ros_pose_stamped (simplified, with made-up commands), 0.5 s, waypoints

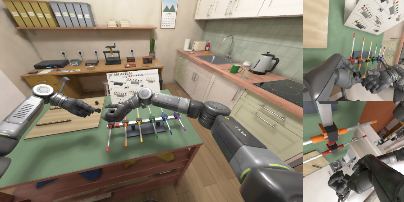R 503 132 198, 40 92 0, -80 34 -50, 22, tips 15 21 124, 15 72 125, 6 44 75, -10 40 66, -22 40 60. L 530 187 197, -51 -85 -8, -46 20 86, 3, tips 15 -34 124, 16 -58 125, 7 -45 63, -10 -42 56, -22 -41 51. Base. Head -12 36. Camera 93 -17 556, 77 -17 -61, -21 -98 1
right_pose: {position: {x: 0.5026, y: 0.1318, z: 0.1976}, orientation: {x: -0.529, y: 0.472, z: 0.223, w: 0.669}}
right_gripper: {position: 0.0218}
right_thumb: {thumb_x: 0.0147, thumb_y: 0.0210, thumb_z: 0.1242}
right_index: {index_x: 0.0152, index_y: 0.0721, index_z: 0.1253}
right_middle: {middle_x: 0.0065, middle_y: 0.0435, middle_z: 0.0746}
right_ring: {ring_x: -0.0097, ring_y: 0.0405, ring_z: 0.0660}
right_little: {little_x: -0.0216, little_y: 0.0395, little_z: 0.0598}
left_pose: {position: {x: 0.5298, y: 0.1874, z: 0.1967}, orientation: {x: 0.632, y: -0.372, z: -0.006, w: 0.680}}
left_gripper: {position: 0.0030}
left_thumb: {thumb_x: 0.0155, thumb_y: -0.0335, thumb_z: 0.1241}
left_index: {index_x: 0.0158, index_y: -0.0578, index_z: 0.1253}
left_middle: {middle_x: 0.0065, middle_y: -0.0453, middle_z: 0.0627}
left_ring: {ring_x: -0.0104, ring_y: -0.0424, ring_z: 0.0561}
left_little: {little_x: -0.0217, little_y: -0.0413, little_z: 0.0511}
base: {forward: 0.0000, left: 0.0000, turn_left: 0.000}
head: {pan: -0.210, tilt: 0.629}

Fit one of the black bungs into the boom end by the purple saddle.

right_pose: {position: {x: 0.5147, y: 0.1561, z: 0.1957}, orientation: {x: -0.529, y: 0.472, z: 0.223, w: 0.669}}
right_gripper: {position: 0.0195}
right_thumb: {thumb_x: 0.0150, thumb_y: 0.0229, thumb_z: 0.1244}
right_index: {index_x: 0.0153, index_y: 0.0712, index_z: 0.1255}
right_middle: {middle_x: 0.0065, middle_y: 0.0435, middle_z: 0.0736}
right_ring: {ring_x: -0.0098, ring_y: 0.0407, ring_z: 0.0659}
right_little: {little_x: -0.0212, little_y: 0.0390, little_z: 0.0590}
left_pose: {position: {x: 0.5299, y: 0.1875, z: 0.1967}, orientation: {x: 0.632, y: -0.372, z: -0.006, w: 0.680}}
left_gripper: {position: 0.0000}
left_thumb: {thumb_x: 0.0161, thumb_y: -0.0465, thumb_z: 0.1201}
left_index: {index_x: 0.0177, index_y: -0.0456, index_z: 0.1208}
left_middle: {middle_x: 0.0065, middle_y: -0.0453, middle_z: 0.0625}
left_ring: {ring_x: -0.0106, ring_y: -0.0427, ring_z: 0.0558}
left_little: {little_x: -0.0210, little_y: -0.0404, little_z: 0.0520}
base: {forward: -0.0001, left: 0.0002, turn_left: 0.000}
